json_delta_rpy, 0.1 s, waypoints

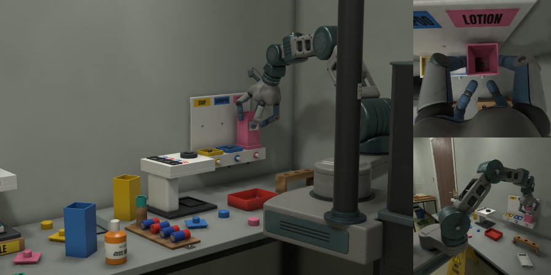R 647 -333 224, 48 -6 -88, -70 -64 -34, 55, tips 0 -47 157, 50 0 157, 0 27 152, -27 0 153. Base. Camera -803 1274 528, 71 -68 -16, -69 -72 -1

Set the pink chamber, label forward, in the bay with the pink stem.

{"arm": {"position": {"x": 0.0, "y": -0.1, "z": -7.1}, "rotation": {"roll": 0.0, "pitch": -0.1, "yaw": 0.0}, "grip": 0.25, "thumb": {"thumb_x": 0.0, "thumb_y": 13.5, "thumb_z": -3.2}, "index": {"index_x": -24.0, "index_y": 2.0, "index_z": -6.0}, "middle": {"middle_x": 0.0, "middle_y": -0.1, "middle_z": 0.1}, "ring": {"ring_x": 0.1, "ring_y": 0.0, "ring_z": 0.1}}, "base": {"forward": 0.1, "left": 0.0, "turn_left": 0.0}}
